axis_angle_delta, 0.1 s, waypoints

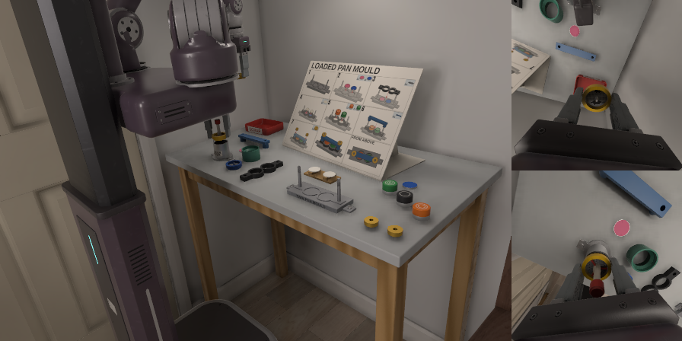R 297 136 85, -1 -1 -100, 63 -78 0, 50. L 489 229 240, 1 0 -100, -9 100 0, 49. Base. Camera -385 -835 449, 59 70 -40, 73 -68 -10

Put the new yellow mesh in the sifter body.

right position: 0.0 0.0 -0.3; rotation: 0.90 -0.19 0.40 0.2; gripper: 4.5
left position: 0.0 0.0 0.0; rotation: 0.17 -0.39 -0.91 0.4; gripper: 4.5
base: 0.0 0.0 -0.1
